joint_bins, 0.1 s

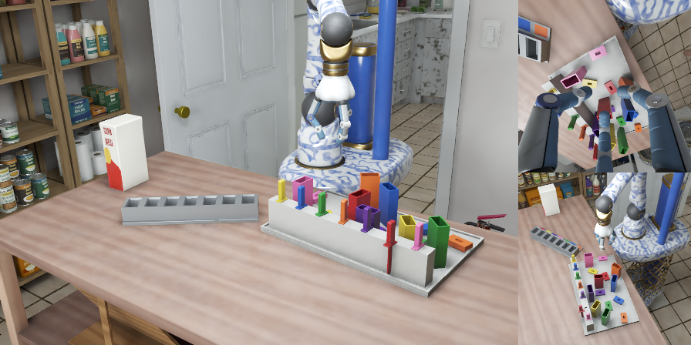R joints -11 -1 24 106 0 75 -80, 346 207 1176, 0 -1 -100, -43 90 0, 43, tips 0 -29 146, 26 14 146, -26 15 146. Torso joints 580. Base. Camera 1477 826 1611, -74 -56 -38, -59 81 -4

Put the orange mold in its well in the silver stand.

124 132 132 129 125 125 133 78 128 128 128 128 128 128 128 128 128 128 128 128 128
